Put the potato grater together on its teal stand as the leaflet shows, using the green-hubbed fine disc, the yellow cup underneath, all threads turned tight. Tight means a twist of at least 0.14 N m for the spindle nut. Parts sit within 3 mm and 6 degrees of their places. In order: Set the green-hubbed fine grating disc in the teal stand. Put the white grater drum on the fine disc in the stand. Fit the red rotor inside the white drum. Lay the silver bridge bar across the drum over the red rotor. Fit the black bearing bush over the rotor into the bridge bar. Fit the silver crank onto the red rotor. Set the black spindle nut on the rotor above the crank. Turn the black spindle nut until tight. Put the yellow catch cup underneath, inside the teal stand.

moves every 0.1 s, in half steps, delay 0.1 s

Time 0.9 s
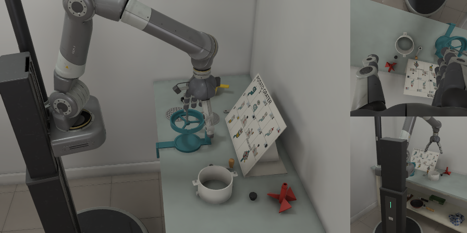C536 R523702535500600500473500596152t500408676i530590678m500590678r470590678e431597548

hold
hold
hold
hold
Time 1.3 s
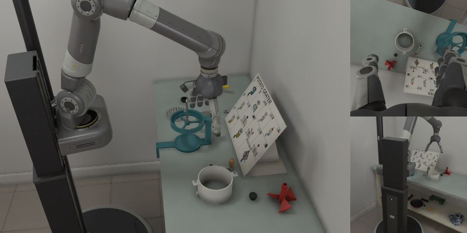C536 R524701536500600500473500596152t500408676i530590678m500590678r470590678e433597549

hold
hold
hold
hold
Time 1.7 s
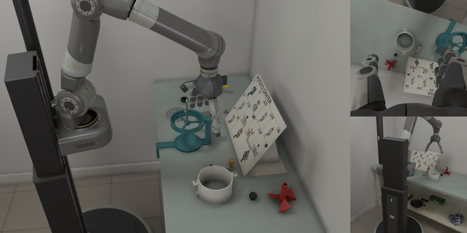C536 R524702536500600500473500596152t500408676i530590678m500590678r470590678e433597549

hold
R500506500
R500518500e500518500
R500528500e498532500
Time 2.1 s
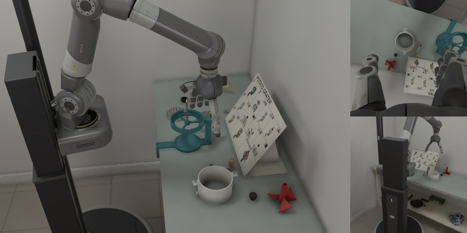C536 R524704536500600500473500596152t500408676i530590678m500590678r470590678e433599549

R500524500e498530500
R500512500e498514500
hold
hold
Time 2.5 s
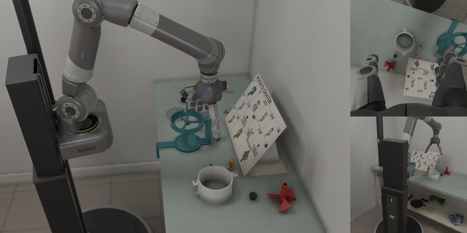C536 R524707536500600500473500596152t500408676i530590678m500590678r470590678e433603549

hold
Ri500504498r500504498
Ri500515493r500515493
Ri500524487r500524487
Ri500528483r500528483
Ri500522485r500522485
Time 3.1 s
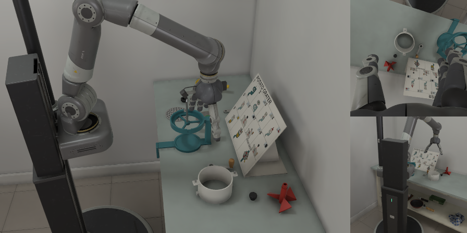C536 R524707536500600500473500596152t500408676i530608670m500590678r470608670e433603549

hold
hold
hold
R502504510t500503500m500498500
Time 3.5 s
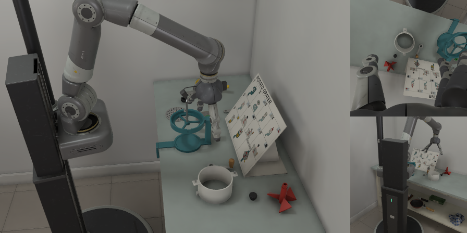C536 R524707536500600500473500596152t500407676i530624657m500590678r470624657e433603549

R505512524t500511500m500489500
R509524546t500512500m500488500
R514532564500498500500t500511499m500489499
R518542583t500509499m500490499
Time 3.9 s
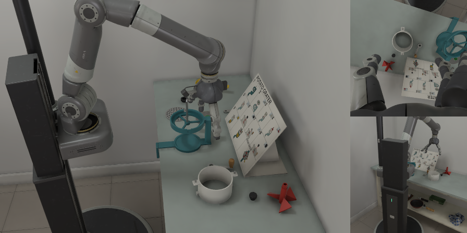C536 R526711543500600500473500596138t500418676i530625657m500579679r470625657e436603550

R519550595t500507500m500489500
R521552599500498500500t500506500m500488500
R521550599t500506500m500488500
R519550599502498498500t500507500m500488500
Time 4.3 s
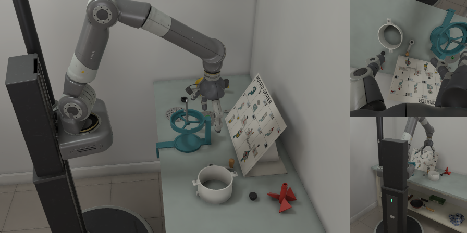C536 R530722564499600500471500596116t500426676i530625657m500566678r470625657e445607555

R517552601502496498500t500508500m500488500
R517552601t500508499m500488500
R517552599500498498500t500509500m500488498
R515552598500496500500t500509500m500488492
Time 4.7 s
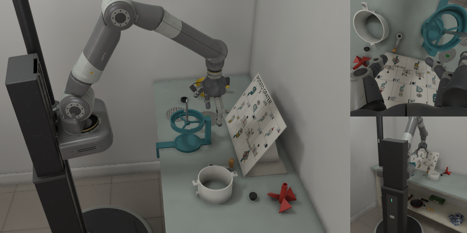C536 R534734587499600500470500595094t500434676i530625657m500551678r470625657e456613563

R513552598t500510500m500488487
R513554598t500510500m500488485
R513554598t500510499m500489489
R511556596t500509498m500491494
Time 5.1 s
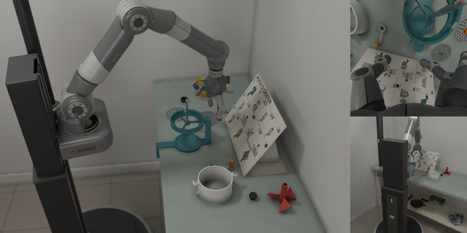C536 R537746609499600499469500595067t500445676i530625657m500535663r470625657e466623574

R507556596502502498500t500512490m500498498
R503556596502504498500t500512487m500497500
R501558596502508498500t500512484m500498500
R495560594500512498500t500511489
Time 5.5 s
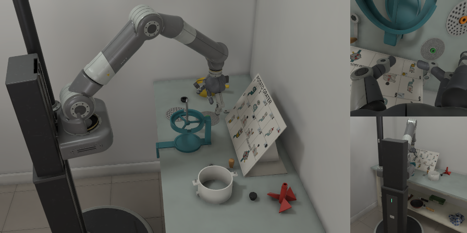C536 R538759631499600500471500596047t500459666i530625657m500529660r470625657e473635587

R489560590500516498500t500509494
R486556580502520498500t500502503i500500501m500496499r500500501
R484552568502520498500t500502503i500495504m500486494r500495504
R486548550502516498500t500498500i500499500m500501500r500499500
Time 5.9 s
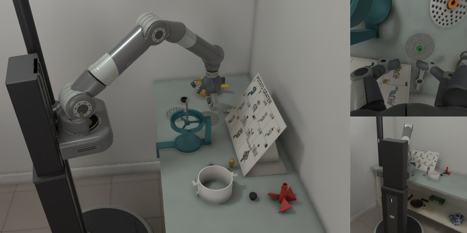C536 R536772650499600499484500599035t500468659i530625656m500526660r470625656e475647600

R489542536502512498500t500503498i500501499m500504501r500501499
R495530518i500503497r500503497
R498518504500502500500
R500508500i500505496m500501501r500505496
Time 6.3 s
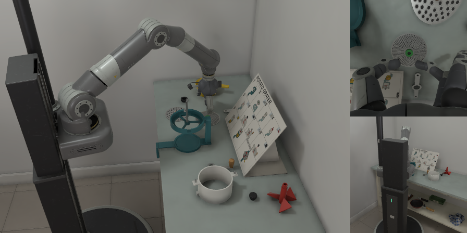C536 R534780657500600500492500600034t500469658i530620661m500527659r470620661e475652604

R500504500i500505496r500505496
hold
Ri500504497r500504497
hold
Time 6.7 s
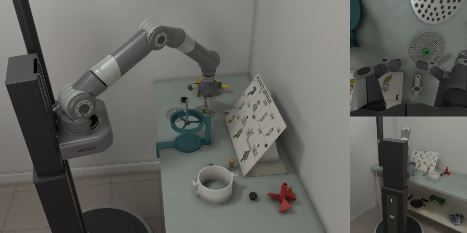C536 R534781657500600500492500600034t500470658i530623658m500528660r470623658e475653604

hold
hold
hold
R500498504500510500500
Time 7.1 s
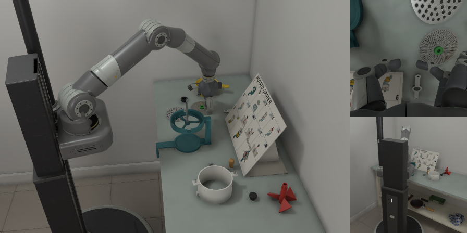C536 R534781657500600500492500600034t500470658i530624658m500528660r470624658e475653604

R498494510500522500500
R495490520500540500500
R493486530500558500500
R493484538500572498500
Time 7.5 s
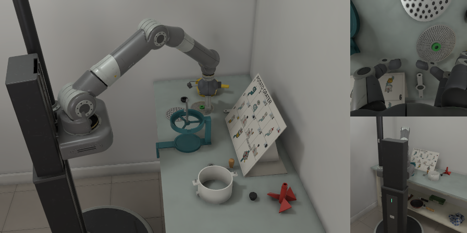C536 R533779660500600500516500599034t500470658i530624658m500528660r470624658e473653608

R493484540500578498500e469504541
R491488538500574500500e469508539
R493492534500566500500
R495504526500550500500
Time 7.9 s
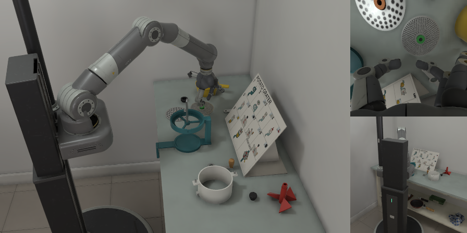C536 R531777669500600500567500574034t500470658i530624658m500528660r470624658e467655617

R495514518502536500500
R498520508502518498500
R500518502500506498500
R500512500
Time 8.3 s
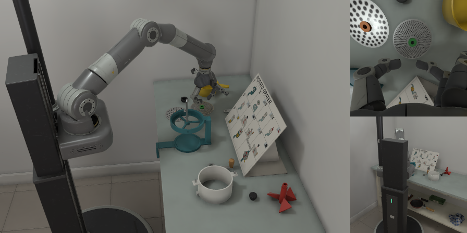C536 R531780672501600500582499557034t500470658i530624658m500528660r470624658e466658619

hold
hold
R500500498
hold
hold
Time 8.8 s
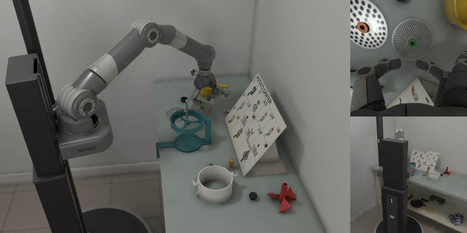C536 R531781672501600500583499556034t500470658i530624658m500528660r470624658e466658620

R498492508
R493484520500498502500
R491478530
R491480536
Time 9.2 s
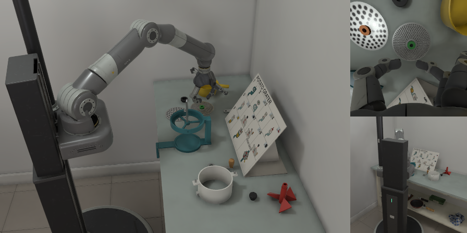C536 R530778676500600500582500557034t500470658i530624658m500528660r470624658e465659621

R491496528
R493514518
R500518508
R500516502
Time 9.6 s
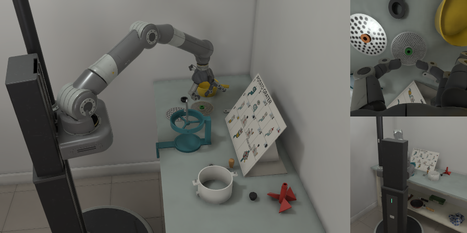C536 R528779681500600500582500557034t500470658i530624658m500528660r470624658e464662623

R500510500
hold
R500500498
R500500498
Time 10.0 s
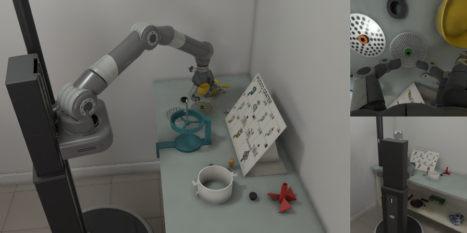C536 R528781681500600500582500557034t500470658i530624658m500528660r470624658e465663623

hold
hold
R500508500
R500520500
R500536500
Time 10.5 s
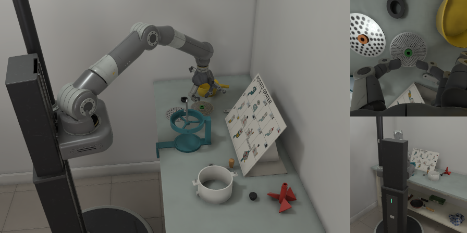C536 R528782681500600500582500557034t500470658i530624658m500528660r470624658e465664623

R500544500
R500544500
R500538500
R500526500502500500500
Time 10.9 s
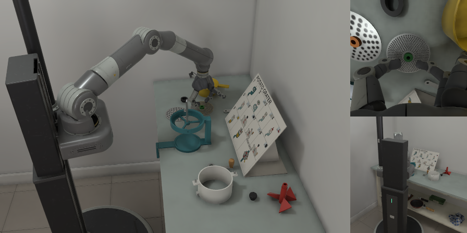C536 R528791681500600500582501557034t500470658i530624658m500528660r470624658e467671624

R498516500
hold
R500502500
hold
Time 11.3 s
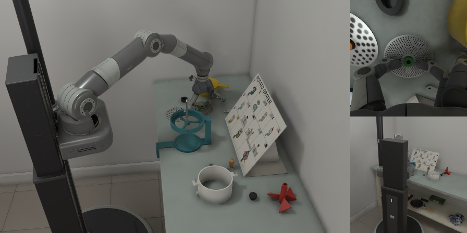C536 R528794681500600500582500557034t500470658i530624658m500528660r470624658e467672624

hold
hold
Rt500505500m500495500
hold
Rm500495500
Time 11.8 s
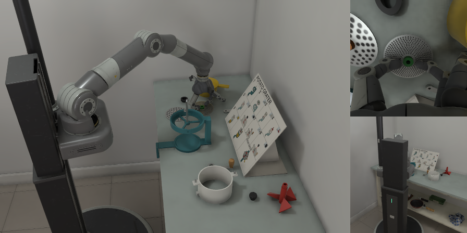C536 R528794681500600500582500557028t500473658i530624658m500525660r470624658e467672624

Rt500503500m500495500
Rt500503500m500495500
Rm500495500
Rt500499499m500499499
Rt500501498i500499500m500495497r500499500
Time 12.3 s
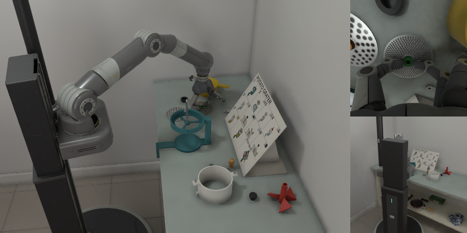C536 R528794681500600500582500557021t500476658i530624658m500520661r470624658e467672624

Ri500497502r500497502
Rt500503499i500497503m500495498r500497503
Rm500496499
Ri500501499r500501499
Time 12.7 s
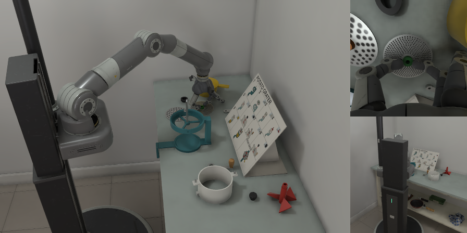C536 R528794681500600500582500557020t500475658i530618663m500519659r470618663e467672624

Rt500504499m500495499
R500496500i500499500m500494498r500499500
R500486500
R498468496t500505498i500501499m500493497r500501499
R498446490t500506497m500492496
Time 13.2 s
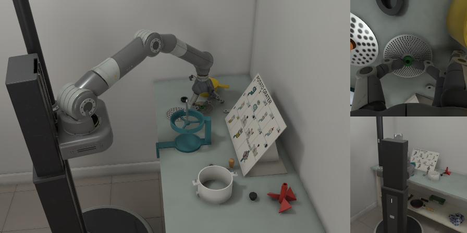C536 R528792681500600500582500557020t500476658i530612667m500519660r470612667e466669624

R497428474t500507497i500503498m500491496r500503498
R493416456
R488410444500498500500i500502499m500489495r500502499
R486408438498496500500t500508496m500488494
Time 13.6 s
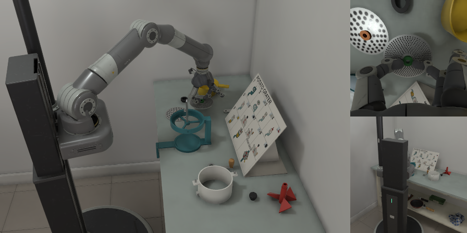C536 R527776673500600501582499557019t500476658i530614666m500519660r470614666e463650617

R484408435498492502500i500498501m500487494r500498501
R482410433498490502500
R482410433498490502500t500510495i500496503m500486493r500496503
R482410433498490502500i500493504m500485492r500493504
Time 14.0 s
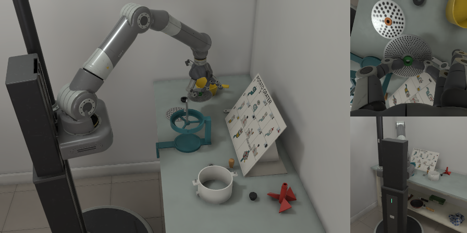C536 R523756659501600501578499562019t500476658i530612668m500519660r470612667e456631606

R480414431498488502500
R478416429498488502500i500497502r500497502
R478418425498488500500i500495503r500495503
R476422423498488502500
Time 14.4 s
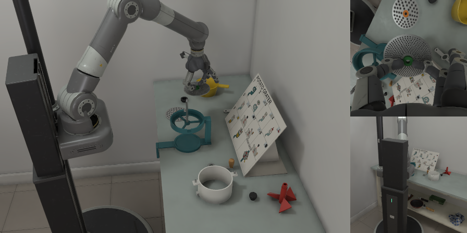C536 R519737644501600501572499569019t500476658i530606671m500519660r470606671e447616592

R475432415498488502500i500497502r500497502
R471446409498490502500i500498501r500498501
R469466407498492502500
R471488413i500499500r500499500
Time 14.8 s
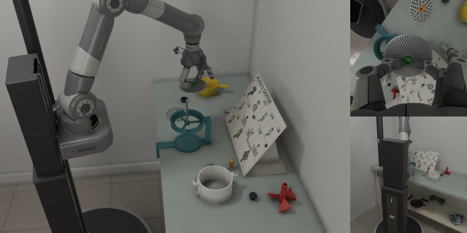C536 R512723625501600501566499575019t500476658i530602674m500519660r470602674e436606578

R476508425498498502500
R482522443i500498500r500498500
R489524466
R494520484i500496502r500496502
